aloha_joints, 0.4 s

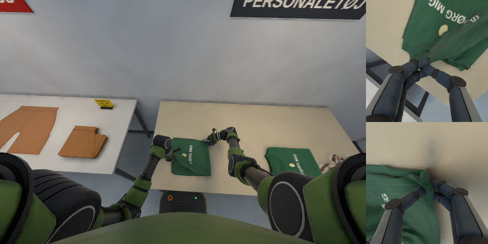R joints 15 20 41 58 -85 58, 517 -193 831, 2 33 -94, -4 -94 -33, 0, tips 0 -8 142, 12 9 145, -12 9 145. L joints -20 -10 106 19 -106 39, 397 82 946, 37 -3 -93, -89 -32 -34, 0, tips 0 2 140, 12 -5 144, -12 -1 143. Torso joints 817. Base. Head 0 57. Camera 103 -1 1809, 54 0 -84, 0 -100 0
[-0.353, -0.178, 1.842, 0.331, -1.850, 0.682, 0.00, 0.000, 0.002, 0.140, 0.012, -0.005, 0.144, -0.012, -0.001, 0.143, 0.257, 0.348, 0.711, 1.008, -1.478, 1.019, 0.00, 0.000, -0.008, 0.142, 0.012, 0.009, 0.145, -0.012, 0.009, 0.145, 0.817, 0.000, 0.000, 0.000, 0.001, 1.002]

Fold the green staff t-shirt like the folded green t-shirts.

[-0.350, -0.192, 1.837, 0.322, -1.836, 0.674, 0.00, 0.000, -0.016, 0.128, 0.012, 0.014, 0.134, -0.012, 0.013, 0.135, 0.257, 0.347, 0.711, 1.008, -1.478, 1.019, 0.00, 0.000, 0.014, 0.129, 0.012, -0.009, 0.136, -0.012, -0.009, 0.136, 0.817, 0.000, 0.000, 0.000, -0.001, 1.003]
